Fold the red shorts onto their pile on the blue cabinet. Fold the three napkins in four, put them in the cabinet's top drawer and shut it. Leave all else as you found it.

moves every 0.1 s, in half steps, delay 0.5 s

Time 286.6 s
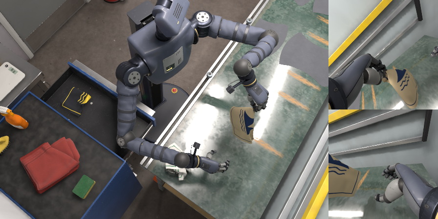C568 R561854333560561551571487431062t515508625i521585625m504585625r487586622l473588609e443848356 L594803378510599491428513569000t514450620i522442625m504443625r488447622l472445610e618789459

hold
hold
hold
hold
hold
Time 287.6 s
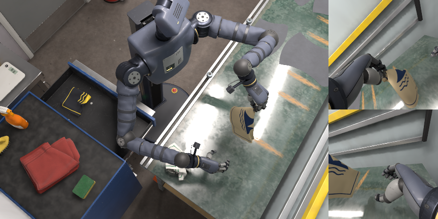C568 R561854333560561551571487431062t515508625i521585625m504585625r487586622l473588609e443848356 L594803378510599491428513569000t514450620i522442625m504443625r488447622l472445610e618789459

hold
hold
hold
hold
hold
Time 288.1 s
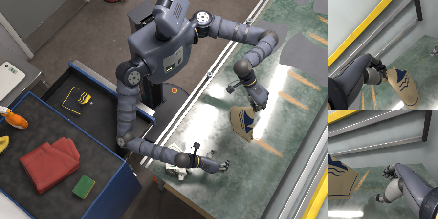C568 R561854333560561551571487431062t515508625i521585625m504585625r487586622l473588609e443848356 L594803378510599491428513569000t514450620i522442625m504443625r488447622l472445610e618789459

hold
hold
hold
hold
hold
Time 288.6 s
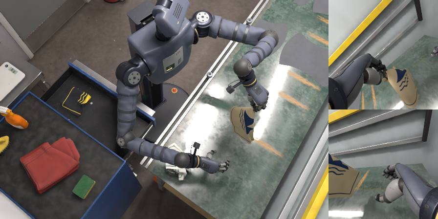C568 R561854333560561551571487431062t515508625i521585625m504585625r487586622l473588609e443848356 L594803378510599491428513569000t514450620i522442625m504443625r488447622l472445610e618789459

hold
hold
hold
hold
hold
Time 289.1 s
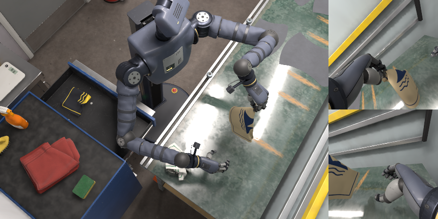C568 R561854333560561551571487431062t515508625i521585625m504585625r487586622l473588609e443848356 L594803378510599491428513569000t514450620i522442625m504443625r488447622l472445610e618789459

hold
hold
hold
hold
hold
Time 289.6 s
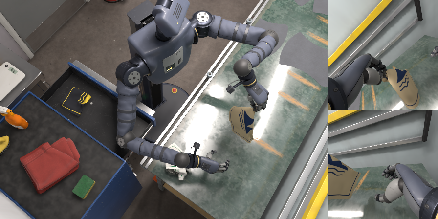C568 R561854333560561551571487431062t515508625i521585625m504585625r487586622l473588609e443848356 L594803378510599491428513569000t514450620i522442625m504443625r488447622l472445610e618789459

hold
hold
hold
hold
hold
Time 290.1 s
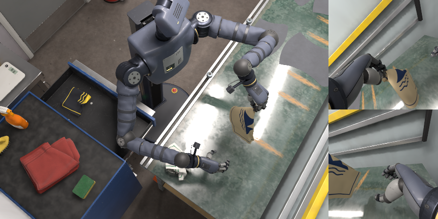C568 R561854333560561551571487431062t515508625i521585625m504585625r487586622l473588609e443848356 L594803378510599491428513569000t514450620i522442625m504443625r488447622l472445610e618789459

hold
hold
hold
hold
B500500506
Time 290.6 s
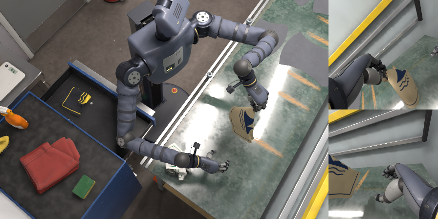C568 R561854333560561551571487431062t515508625i521585625m504585625r487586622l473588609e443848356 L594803378510599491428513569000t514450620i522442625m504443625r488447622l472445610e618789459

B500500520
R503500503 B500500537
L505500504 B500500552
L504500506 B500500562
R503498503 B500500566
L499498502 B500500564
B500500558
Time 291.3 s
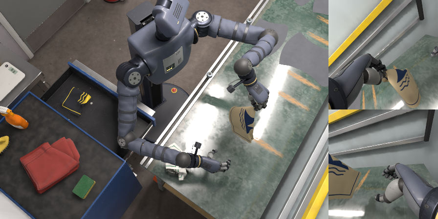C568 R563854334560561552572487432062t515508625i521585625m504585625r487586622l473588609e446848355 L595803379510599491428513568000t514450620i522442625m504443625r488447622l472445610e618789462

B500500547
R499500497 B500500531
R497500497 L499500497 B500500513
R496500494 L496500494
L496500494
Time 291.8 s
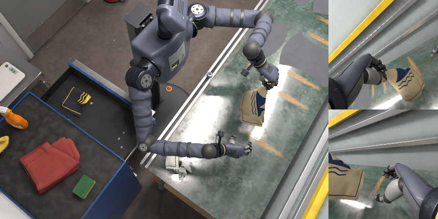C568 R592854356546561564586487451062t515508625i521585625m504585625r487586622l473588609e472848349 L613803408511599494414513549000t514450620i522442625m504443625r488447622l472445610e615789492

hold
hold
hold
hold
hold
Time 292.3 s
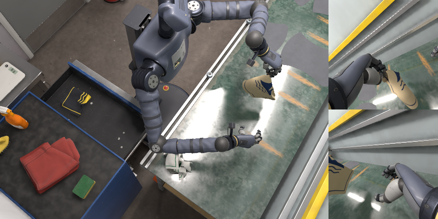C568 R602854367539561569591487460062t515508625i521585625m504585625r487586622l473588609e483848348 L618803421512599495409513540000t514450620i522442625m504443625r488447622l472445610e612789505

hold
hold
hold
hold
hold
